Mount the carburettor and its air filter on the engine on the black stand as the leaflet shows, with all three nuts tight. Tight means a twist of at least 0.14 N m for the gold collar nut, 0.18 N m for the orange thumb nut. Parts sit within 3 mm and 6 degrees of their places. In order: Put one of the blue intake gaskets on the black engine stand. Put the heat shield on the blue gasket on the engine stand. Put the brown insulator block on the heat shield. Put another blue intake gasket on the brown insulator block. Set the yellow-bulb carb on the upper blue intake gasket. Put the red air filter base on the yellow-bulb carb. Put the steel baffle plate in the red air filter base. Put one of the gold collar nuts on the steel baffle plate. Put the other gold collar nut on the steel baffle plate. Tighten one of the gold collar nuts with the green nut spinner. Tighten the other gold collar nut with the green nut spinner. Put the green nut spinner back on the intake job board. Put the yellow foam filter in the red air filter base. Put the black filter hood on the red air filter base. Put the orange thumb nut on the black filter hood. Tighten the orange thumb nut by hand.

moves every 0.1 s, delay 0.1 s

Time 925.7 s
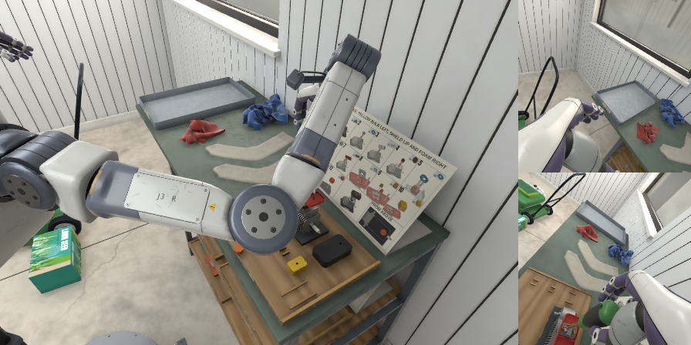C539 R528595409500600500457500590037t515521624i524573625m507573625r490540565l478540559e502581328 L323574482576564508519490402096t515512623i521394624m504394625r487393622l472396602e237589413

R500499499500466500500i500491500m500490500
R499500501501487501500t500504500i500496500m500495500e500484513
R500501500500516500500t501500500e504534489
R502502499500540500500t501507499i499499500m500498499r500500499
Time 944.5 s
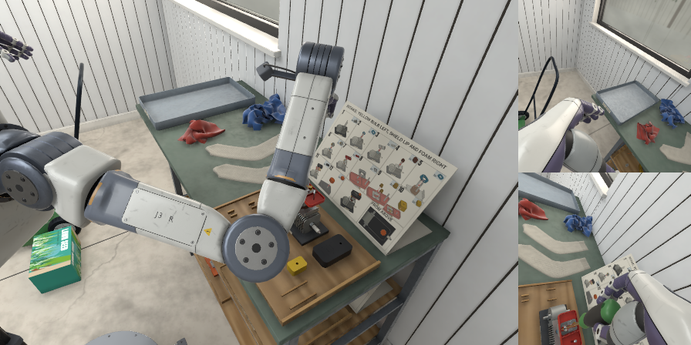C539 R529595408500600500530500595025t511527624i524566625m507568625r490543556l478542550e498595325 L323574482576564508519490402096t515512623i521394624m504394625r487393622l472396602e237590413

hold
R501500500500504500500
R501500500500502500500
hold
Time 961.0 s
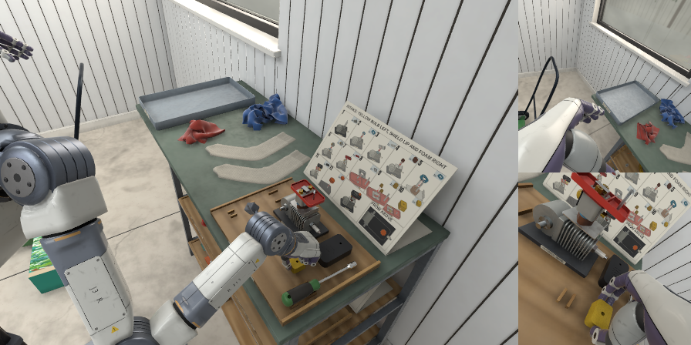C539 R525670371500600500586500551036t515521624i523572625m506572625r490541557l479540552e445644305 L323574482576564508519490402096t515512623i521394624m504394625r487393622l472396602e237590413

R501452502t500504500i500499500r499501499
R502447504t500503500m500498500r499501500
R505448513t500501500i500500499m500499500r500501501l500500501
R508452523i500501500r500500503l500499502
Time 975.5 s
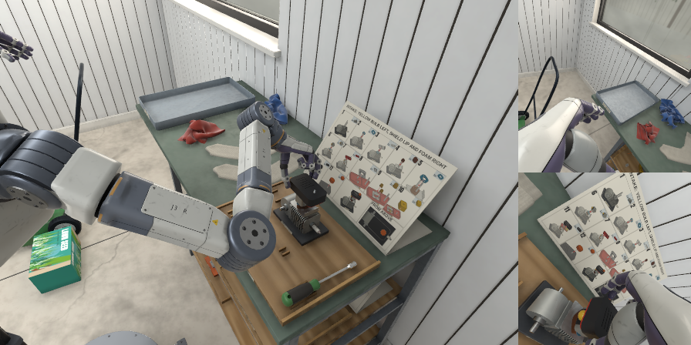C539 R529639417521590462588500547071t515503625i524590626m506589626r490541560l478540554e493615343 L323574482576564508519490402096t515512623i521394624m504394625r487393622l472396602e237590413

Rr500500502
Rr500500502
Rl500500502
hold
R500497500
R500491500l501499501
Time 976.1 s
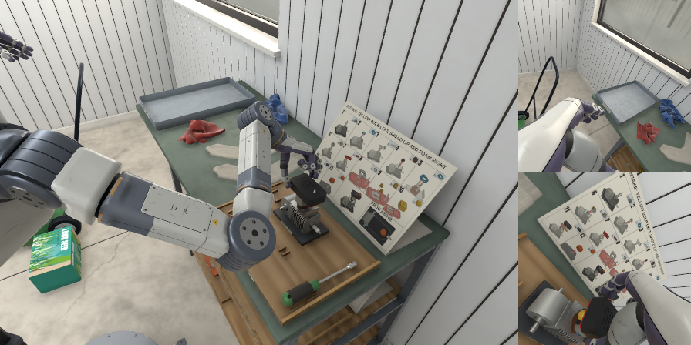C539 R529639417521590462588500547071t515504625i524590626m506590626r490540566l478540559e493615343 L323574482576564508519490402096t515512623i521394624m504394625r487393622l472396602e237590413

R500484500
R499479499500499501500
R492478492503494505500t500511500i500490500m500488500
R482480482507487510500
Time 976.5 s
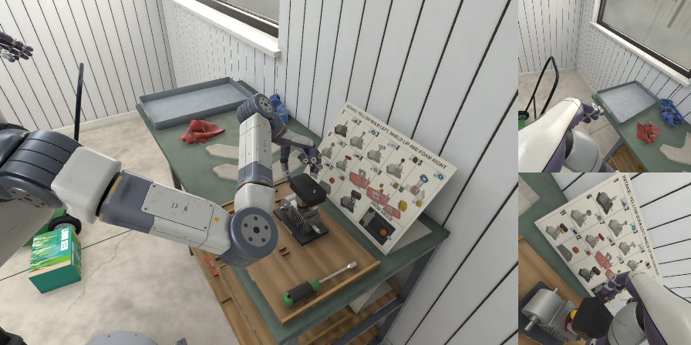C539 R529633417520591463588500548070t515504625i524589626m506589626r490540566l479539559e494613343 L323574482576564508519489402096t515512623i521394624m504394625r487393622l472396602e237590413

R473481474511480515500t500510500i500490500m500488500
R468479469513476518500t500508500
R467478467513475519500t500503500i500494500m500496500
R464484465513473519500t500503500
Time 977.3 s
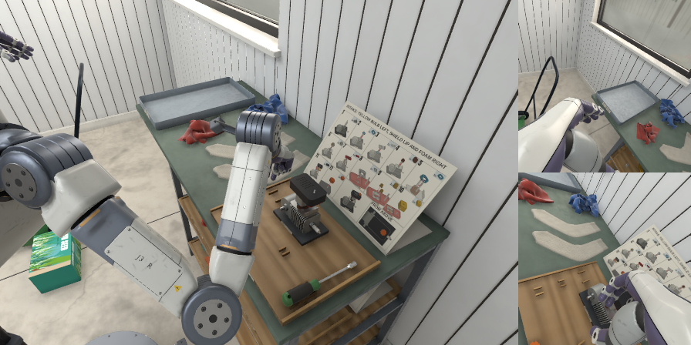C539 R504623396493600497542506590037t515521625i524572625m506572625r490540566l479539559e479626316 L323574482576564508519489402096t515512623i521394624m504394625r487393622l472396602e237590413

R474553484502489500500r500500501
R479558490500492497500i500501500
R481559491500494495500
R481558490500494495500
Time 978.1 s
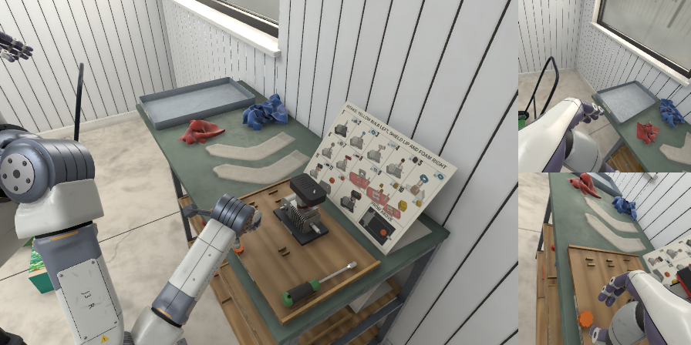C539 R486664385499600499517501599037t515521625i524573625m506573625r490540566l479539560e443640297 L323574482576564508519490402096t515512623i521394624m504394625r487393622l472396602e237590413

R497511499
R498504499
hold
hold
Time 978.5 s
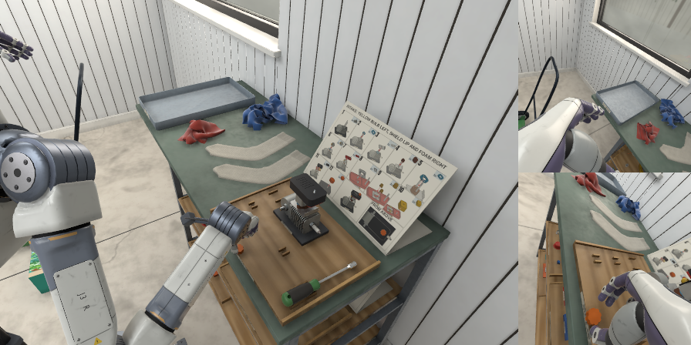C539 R485669384500600499516501599037t515521625i524573625m506573625r490540566l479539560e439641296 L323574482576564508519490402096t515512623i521394624m504394625r487393622l472396602e237590413

hold
R501508501
R502515501501500500500
R502519501
R501515500
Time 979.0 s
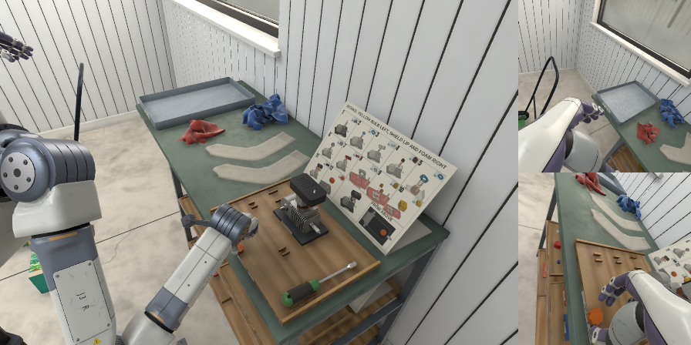C539 R485670384500600500516500599037t515521625i524573625m506573625r490540566l479539560e438641296 L323574482576564508519490402096t515512623i521394624m504394625r487393622l472396602e237590413

R500509500
hold
hold
Rt500507500i500494500m500495500
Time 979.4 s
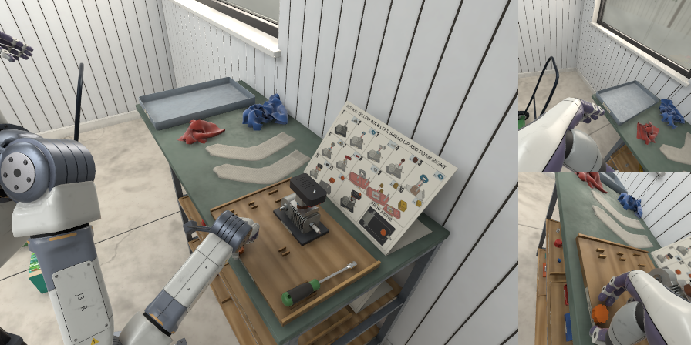C539 R485675385500600500516500599037t515521625i524573625m506573625r490540566l479539560e436642296 L323574482576564508519490402096t515512623i521394624m504394625r487393622l472396602e237590413

Rt500512500i500488500m500489500
Rt500511500i500488500m500489500
Rt500505499i500498500m500499500r500500499l500500499
Rt501508497i499499499m500499498r500500497l500500498
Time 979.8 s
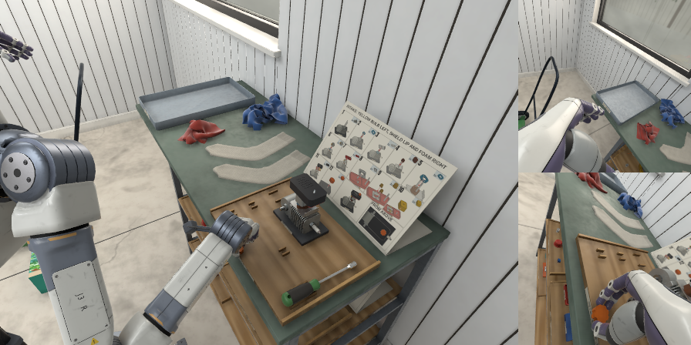C539 R485675385500600500516500599021t515528625i524564626m506565626r490540566l479539560e436641296 L323574482576564508519490402096t515512623i521394624m504394625r487393622l472396602e237590413

R500501500t501512496i499498498m500497498l501500497
Rt501510497i499496498m500495498r500500497
Ri499494498m500494498r500500497l501501497
Rr500500497
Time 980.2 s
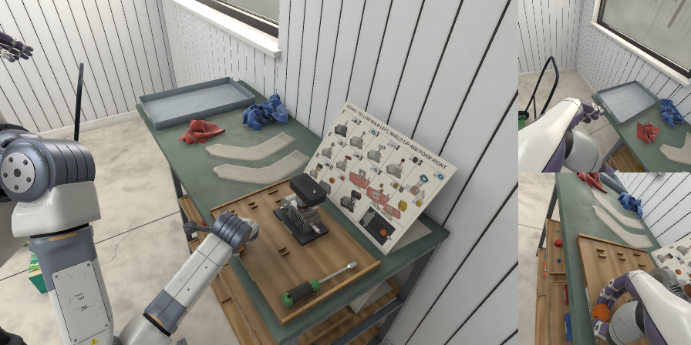C539 R485675385500600500516500599020t515531624i524566625m506567625r490540563l479539557e436642296 L323574482576564508519490402096t515512623i521394624m504394625r487393622l472396602e237590413

Rt500509498r500500497l500500498
Rr500500497l500500498
hold
R500496500t501510497r500501497l500501498e500501502
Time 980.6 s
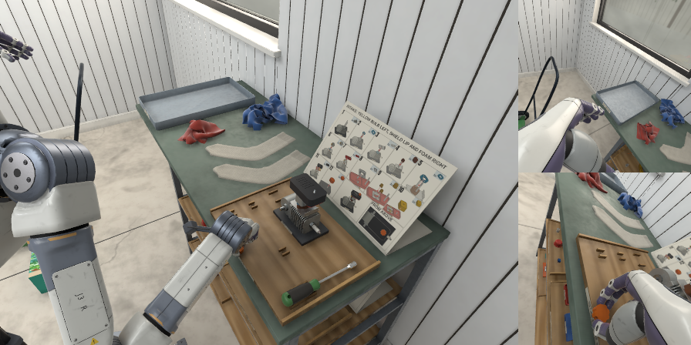C539 R485675385500600500516500599020t515530624i524565625m507566625r490540559l479540554e436642296 L323574482576564508519490402096t515512623i521394624m504394625r487393622l472396602e237590413

R500488500e502500502
R500476500500497500500
R500463500500491500500r499501499l500501499
R506455502499484501500
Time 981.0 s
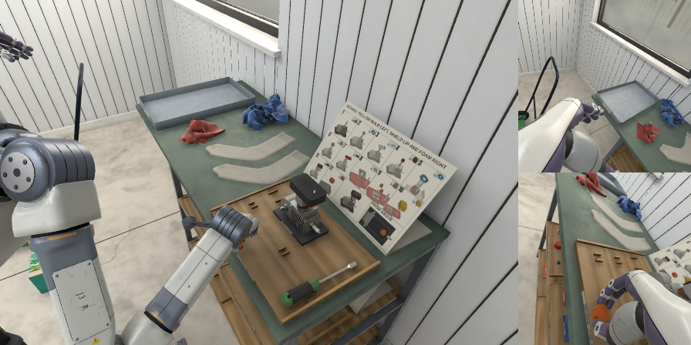C539 R485671385500600501515500599020t515530624i524565625m507566625r491541557l479541552e438641296 L323574482576564508519489402096t515512623i521394624m504394625r487393622l472396602e237590413

R516451505499479503500
R530455510498476506500r500502499
R541462515497475509500
R548468518497476510500
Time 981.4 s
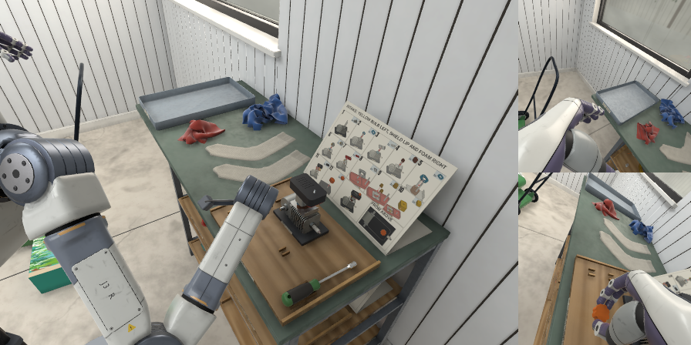C539 R490653386497600499489501599020t515530624i524565625m507566625r490542556l478542551e458633298 L323574482576564508519490402096t515512623i521394624m504394625r487393622l472396602e237590412

R549469518497477508500
R548470517499477505500
R548469517501477501500
R548470517503477498500
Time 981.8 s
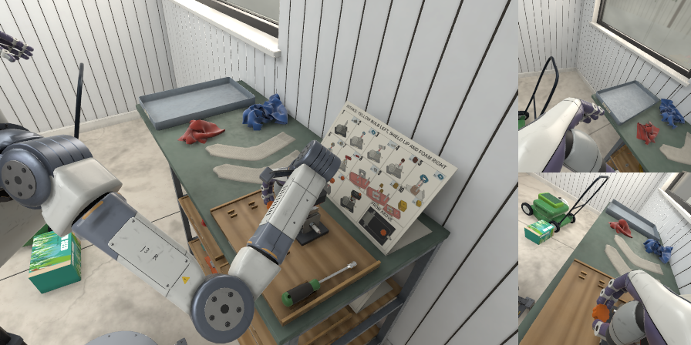C539 R511639394487599492454501589020t515530624i524565625m507566625r490543556l478542551e484618313 L323574482576564508519490402096t515512623i521394624m504394625r487393622l472396602e237590413

R546470516505477495500
R541475514506479493500
R533482511506483493500
R526490509504486495500
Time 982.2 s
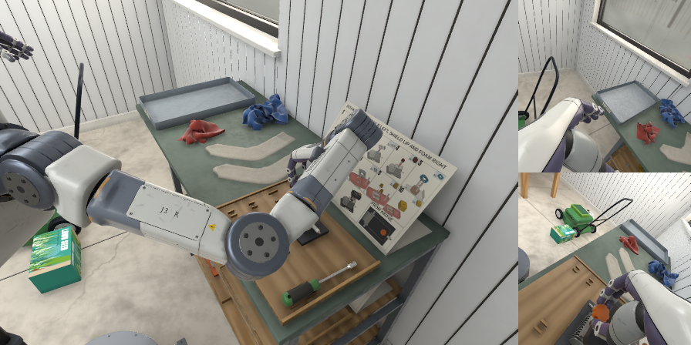C539 R527629399494600495432499574020t515530624i524565625m507566625r490543556l478542551e498599327 L323574482576564508519490402096t515512623i521394624m504394625r487393622l472396602e237590413

R522494507504488496500e509476520
R515504504502491497500e505486514
R507513502501494498500e502497508
R501514500
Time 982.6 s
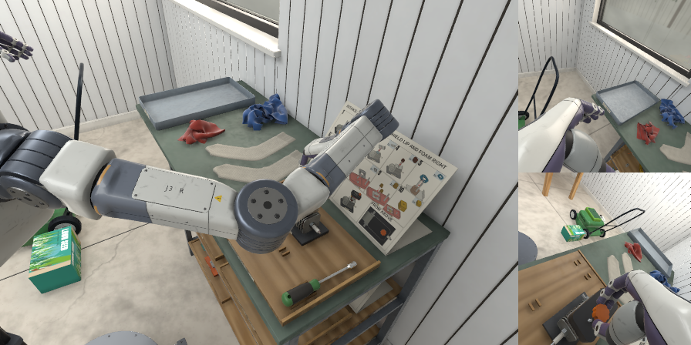C539 R536628402500600500420500560020t515530624i524565625m507566625r490543556l478542551e502589334 L323574482576564508519489402096t515512623i521394624m504394625r487393622l472396602e237590413

R500509500500498500500
hold
hold
hold
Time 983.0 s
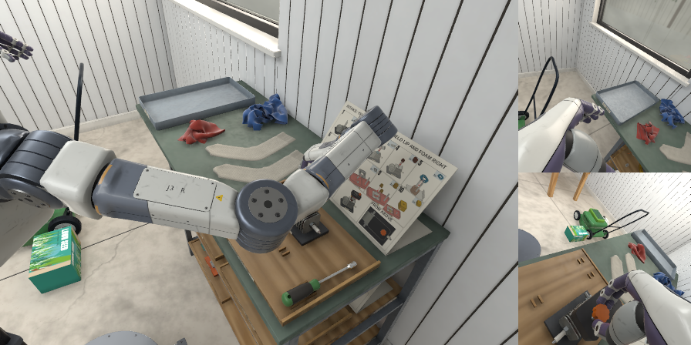C539 R536631402500600500419500558020t515530624i524565625m507566625r490543556l478542551e501590336 L323574482576564508519490402096t515512623i521394624m504394625r487393622l472396602e237589412

hold
hold
R501503498500501500500
R502505498500502501500
R502506498
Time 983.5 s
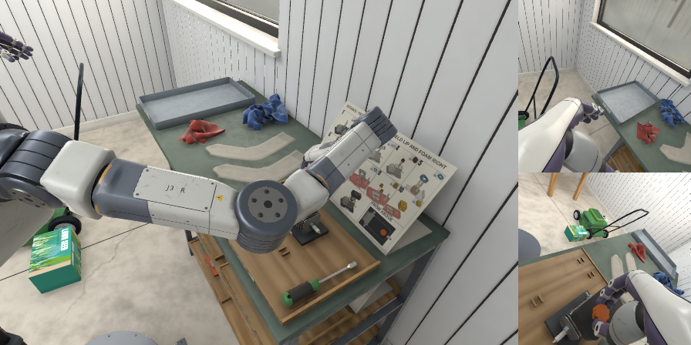C539 R536632402500600500419500559020t515530624i524565625m507566625r490543556l478542551e501590335 L323574482576564508519490402096t515512623i521394624m504394625r487393622l472396602e237589412

R501505500
R501504500
R500504500t500510497i500496499m499494498
R500503500
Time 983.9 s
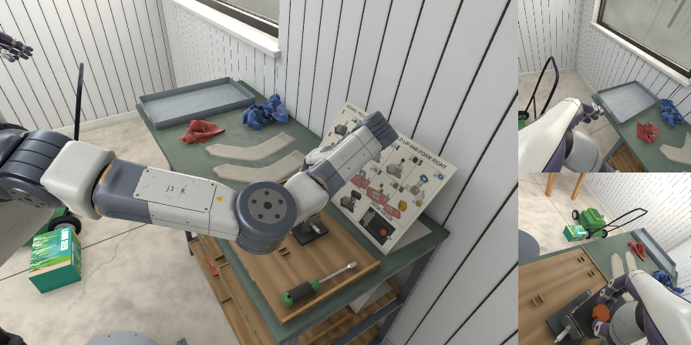C539 R537633402499600500420499560020t515530624i524565625m507566625r490543556l478542551e501591335 L323574482576564508519490402096t515512623i521394624m504394625r487393622l472396602e237589412

hold
hold
R499500500t500512497i499495499m500493498
R499500501500501500500t501515496i499494499m500492497
R499500501500509500500e498501489
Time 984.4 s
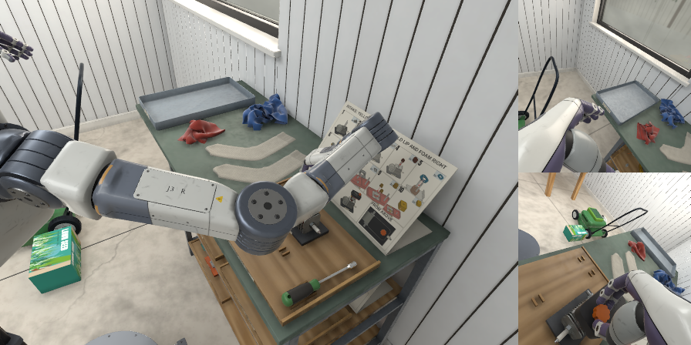C539 R537634402499600500420500560020t514530624i524564625m506565625r490543556l478542551e501591335 L323574482576564508519489402096t515512623i521394624m504394625r487393622l472396602e237589412

R499500501500519499500t501516495e495511481
R499499501500525499500e491521478
R499499501500527500500
R499499502500532500500
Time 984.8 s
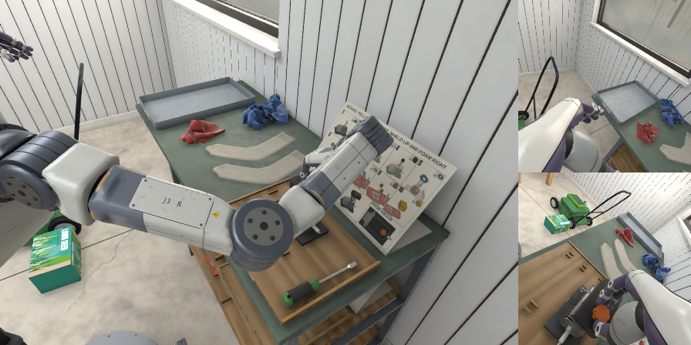C539 R537634402500600500437500578019t513530624i524563625m506565624r490543556l478542551e500595330 L323574482576564508519490402096t515512623i521394624m504394625r487393622l472396602e237590413

R499499502500545500500
R500499501501557499500
R500499500501562499500t503517495
R500499501501561499500e479527481
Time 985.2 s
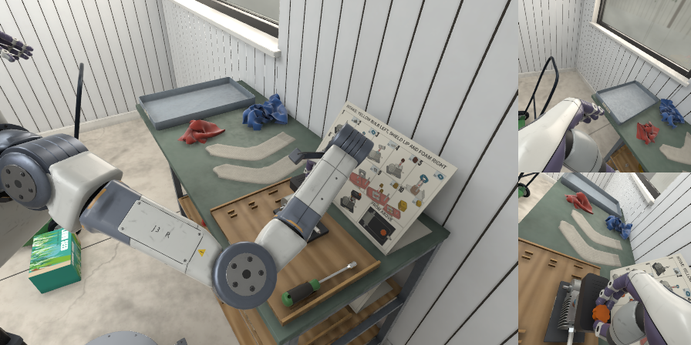C539 R537634402500600499495501600019t513530624i524563625m506565624r490543556l478542551e493607320 L323574482576564508519490402096t515512623i521394624m504394625r487393622l472396602e237590413

R501499501500562500500e483527496
R501499501501562500500
R501499501500564500500t503516495i498494498
R501499500500565500500t502513496i499495498m500494498
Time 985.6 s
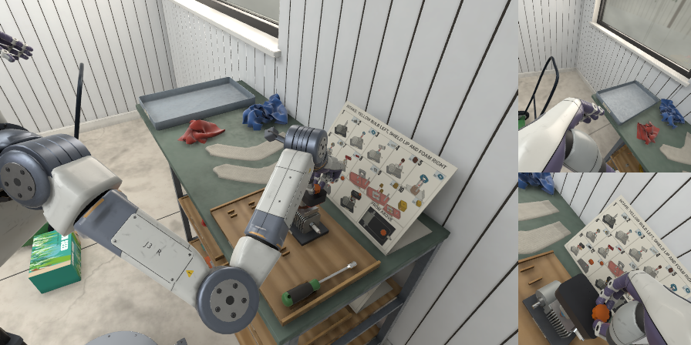C539 R536634402500600500571500571019t514530624i524564625m506565624r490543556l478542551e486617316 L323574482576564508519489402096t515512623i521394624m504394625r487393622l472396602e237589412

R502499500500566500500t501505499i500498499m500498499
R502499500500565499500t500499500i500501500m500501500
R501499499499548499500t500497500i500503500m500503500
R501499499499527500500t500497499i500505500m500504500
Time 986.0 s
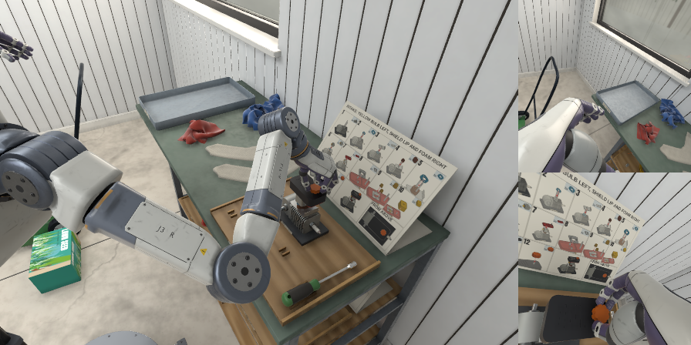C539 R537634402499600501600500503021t514529624i525564625m506566624r490543556l478542551e490615326 L323574482576564508519489402096t515512623i521394624m504394625r487393622l472396602e237589413

R501501499499490501500i500503500m500502500
R500501500499458501500t500499500
R499501499500439500500m500499500
R499500499500434500500t500499500i500501500r500499501l500500501
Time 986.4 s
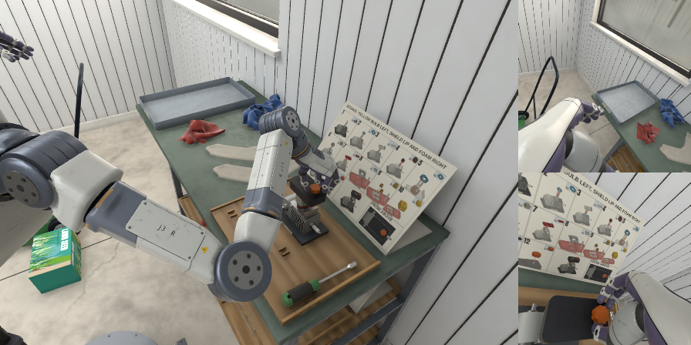C539 R537634402499600500599501514028t514525624i524569625m506569624r490543556l478542551e491615326 L323574482576564508519489402096t515512623i521394624m504394625r487393622l472396602e237589412

R500500500501435500500m500501500r500498504
R501500501501435500500m501501501r500499503l501498505
R501500501501436500500t501499501m501501501r500499506l500499503
R500499500501436500500i499500501r500499505
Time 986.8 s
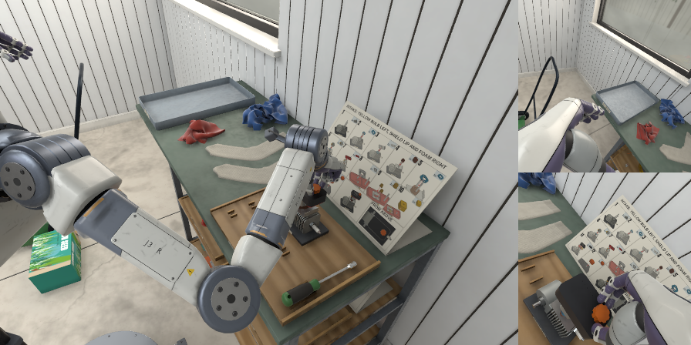C539 R537634402499600499553501585030t514525624i524570625m506569625r490542559l478540555e487616316 L323574482576564508519489402096t515512623i521394624m504394625r487393622l472396602e237589412

R500499500501435500500m500501500r500500504l500500502
R500499501502435500500t500503500i499498500m500498500r500499504l501499504
R500499501502443501500t500506500i500494500m500495500
R500499501501454501500t500506500i500494500
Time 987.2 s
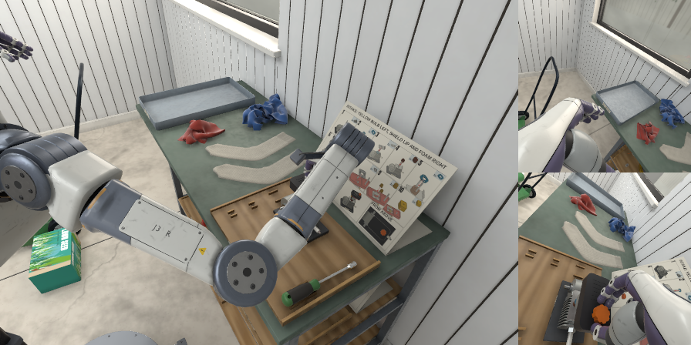C539 R536634402500600500470501595028t515525625i523568626m506568625r490540565l479540558e493607321 L323574482576564508519490402096t515512623i521394624m504394625r487393622l472396602e237589412

R500500500500464500500t500501500i500494500m500495500
R500499500500467500500t500504498i500499499m500499499
R500499499500473500500t500511497i499496498m500497498r500501498l500500499
R500499499500481500500t501518495i499494497m500495497r500500497l500500497
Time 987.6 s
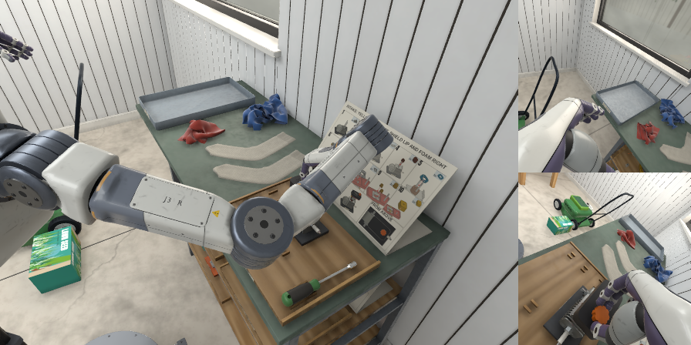C539 R536634402500600500428500569022t516527624i524564625m506564625r490540566l479539559e500595331 L323574482576564508519490402096t515512623i521394624m504394625r487393622l472396602e237589413

R499500500500498500500t501518495i499492498m499493497r500500497l501500497e499507505
R499499500500517500500r500500497e494515487
R499499500500529500500t500516495r500500497l501501498
R499499500500535500500m500494498r500500497l500500498
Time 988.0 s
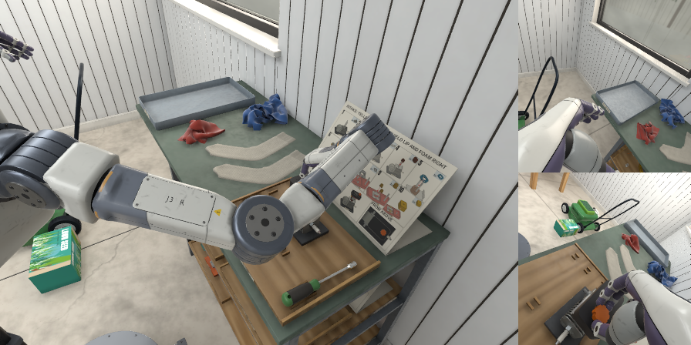C539 R537634402500600500431500572020t515529624i524563625m506564624r490540562l479539556e500596333 L324574482576564508519490402096t515512623i521394624m504394625r487393622l472396602e237589413

R500500501500544500500r500500497l500500498
R500500501500556500500r500500497l500500498
R500499500501562500500
R501499500501564499500t503516496r500501498l500501498
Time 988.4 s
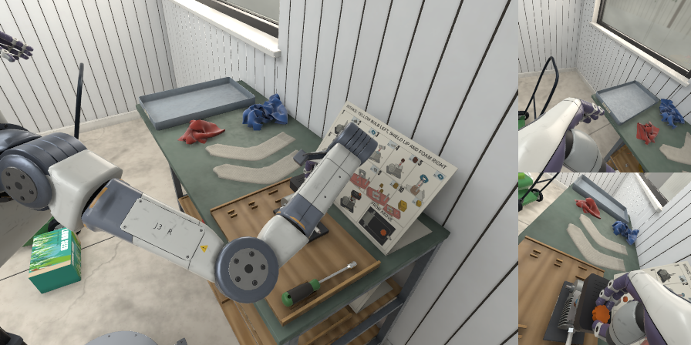C539 R536634402500600499476501597019t514529624i524563625m506564624r490540559l479540553e494606322 L323574482576564508519490402096t515512623i521394624m504394625r487393622l472396602e237590413

R501499500501563499500
R501499500500561500500
R501500500500561500500t501515495i498492497r499501499l500501499
R501500500500562500500
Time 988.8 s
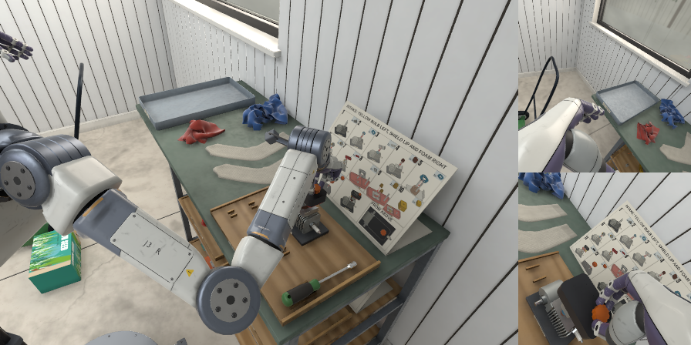C539 R536634402500600500556500583019t516530624i524564625m506564625r491541557l479541552e487615315 L323574482576564508519489402096t515512623i521394624m504394625r487393622l472396602e237590413

R501499500500563500500t500508498i499495499m500496499
R501499499500564500500t500501500i500499500m500499500r501499501l500499501
R501499499500557499500t500498500i500502500m500502500
R501499499500539499500t500497500i500504500m500504500
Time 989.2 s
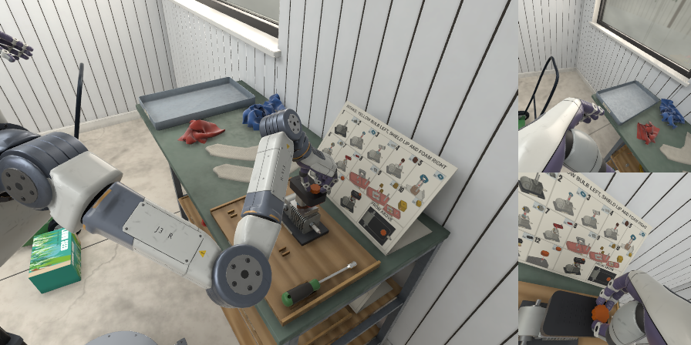C539 R537634402499600500600501502022t515528624i524565626m506564625r490541557l478541552e491613323 L323574482576564508519490402096t515512623i521394624m504394625r487393622l472396602e237590413

R501500499500509500500t501497500i500505500m500505500
R500500500500473501500i500503500m500503500
R500501500499447501500t501499500
R499500499500435500500i500501500r500500501
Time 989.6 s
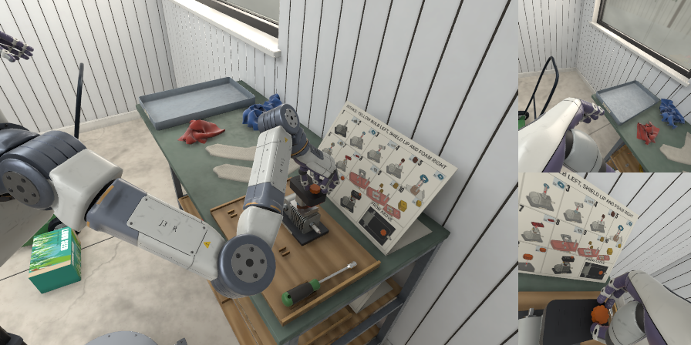C539 R537634402499600500600501504030t516525624i524569625m506569625r491540558l478541552e492612327 L323574482576564508519489402096t515512623i521394624m504394625r487393622l472396602e237590413

R500500499500435500500r500499502l500500502
R500500500501437500500t499499500r499501504l501499505
R500499501501439500500m500501500r499500504
R500500501502439500500r500499503l500500503
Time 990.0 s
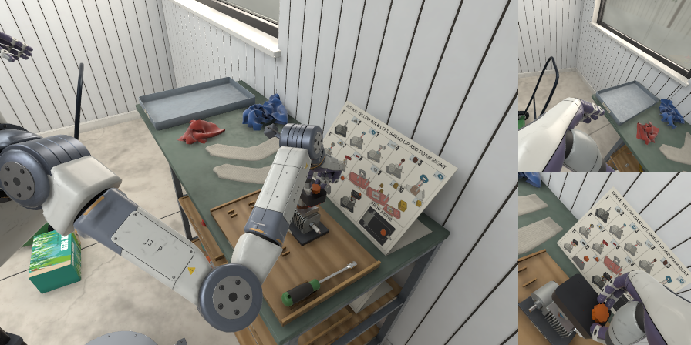C539 R537634402499600498570502571030t516524624i524570625m506569625r491540560l478540554e487614315 L323574482576564508519490402096t515512623i521394624m504394625r487393622l472396602e237590412

R501499501502438500500r500499503l500500502
R500499501502437500500l500500502
R500499501501438500500t500505500i500495500m501496500r500501503l501499502
R500499501501447501500
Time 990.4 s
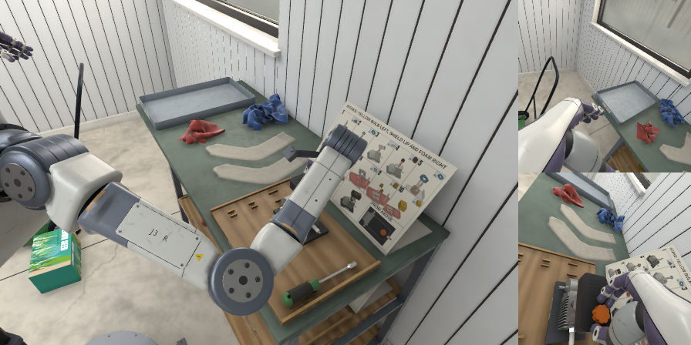C539 R536634402500600499485501599031t515524624i524570625m506570625r490539565l479540558e492608318 L323574482576564508519490402096t515512623i521394624m504394625r487393622l472396602e237590413

R500499500501460501500t500505500i500495500m500496500
R500499500501469500500t499500500i500495500m500495500
R500499500501471500500
R501499500500474500500t499507498i499498499m500499499r500500499
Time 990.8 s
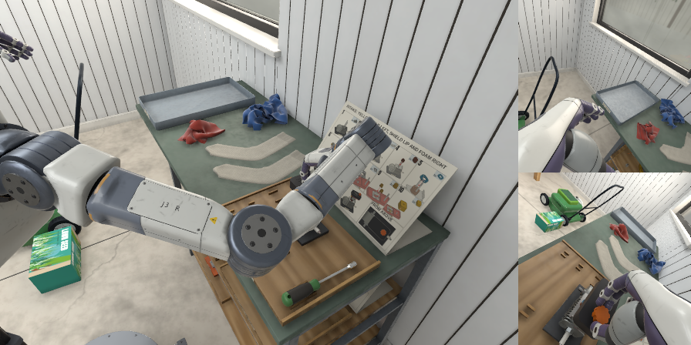C539 R536634402500600500436500576023t516526625i524563626m506564625r490540566l479539559e499596328 L323574482576564508519490402096t515512623i521394624m504394625r487393622l472396602e237590413

R501500500500480500500t501514496i499496498m500498498r500500497l500500498
R500500500500488500500t501514496m500497498
Ri499494498m500496498r500500497l501500497
Rt500513497i499492498m499495498r500500497
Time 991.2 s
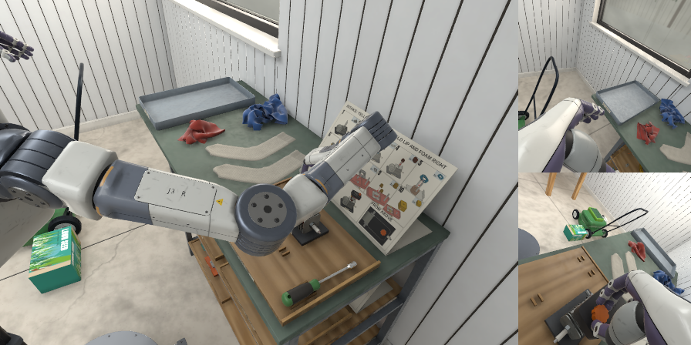C539 R537634402500600501420500559021t516529624i524564625m506564625r491540564l479539558e501593335 L324574482576564508519489402096t515512623i521394624m504394625r487393622l472396602e237590413

Rt500510498i499494499m500496499l501501497
Rr500500497
R499500500500503500500t500511497i499494498m500497499l500500498
R499500500500513500500r499500497l500500498e497508488
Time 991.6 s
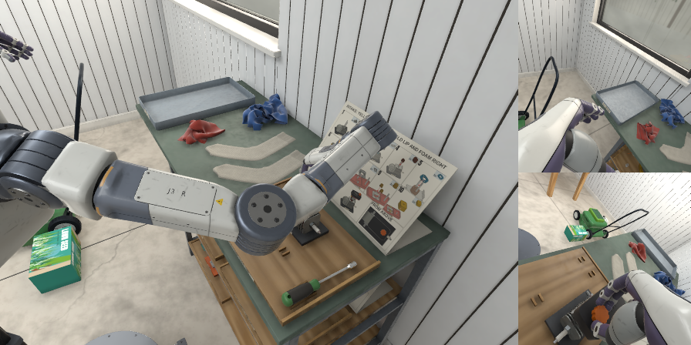C539 R537634402500600500419500559021t516528624i524564625m506564625r491540561l480540555e501593336 L323574482576564508519490402096t515512623i521394624m504394625r487393622l472396602e237590413

R499500500500523500500
R499500500500530500500
R500500501500533500500t503515496m500496498r500501498l500501499
R500500501500544500500t504513497
